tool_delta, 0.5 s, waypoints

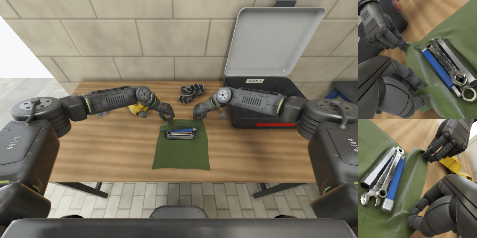R 101 546 418, 0 100 1, -99 0 17, 0, tips 12 35 103, 14 47 105, 5 38 53, -9 36 47, -18 36 43. L -61 538 411, -1 100 0, -99 0 -11, 0, tips 13 -37 102, 19 -49 104, 5 -48 104, -9 -36 47, -18 -35 42. Base. Head 0 52. Camera 603, 0 79 61, 100 0 0

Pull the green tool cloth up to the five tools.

R531494497500500502500t502512495i502488495m500500500r500500500l501499500 L529504499501501500500t501490496i500506498m500505498r500500500l501501501 B500500500
